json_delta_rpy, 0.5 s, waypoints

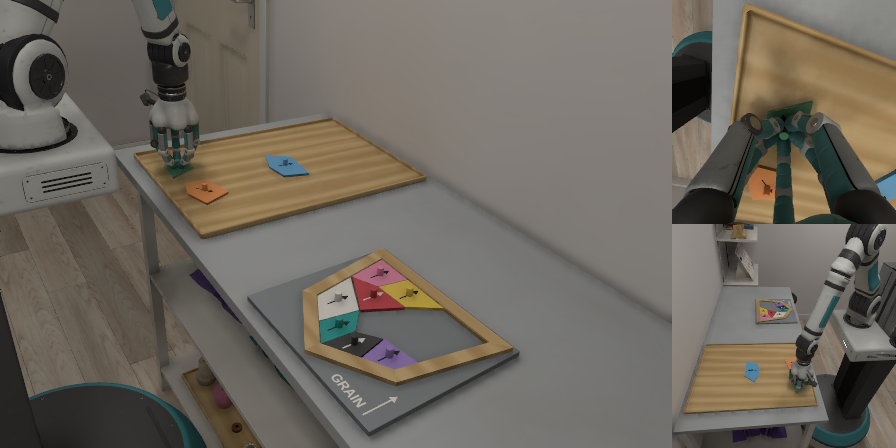R 380 220 27, 0 0 -100, 79 -61 0, 11, tips 0 -13 147, 15 -5 147, 8 11 147, -9 11 147, -14 -4 147. Base. Camera -70 -1023 641, 51 70 -51, 83 -56 6

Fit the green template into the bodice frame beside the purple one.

{"arm": {"position": {"x": 0.2, "y": -1.9, "z": 15.6}, "grip": 0.00, "thumb": {"thumb_x": 0.0, "thumb_y": 7.8, "thumb_z": -2.4}, "index": {"index_x": -9.8, "index_y": 3.4, "index_z": -3.5}, "middle": {"middle_x": -6.8, "middle_y": -9.1, "middle_z": -4.3}, "ring": {"ring_x": 6.1, "ring_y": -8.7, "ring_z": -4.2}, "little": {"little_x": 10.8, "little_y": 3.5, "little_z": -4.2}}, "base": {"forward": -0.1, "left": -0.1, "turn_left": 0.0}}
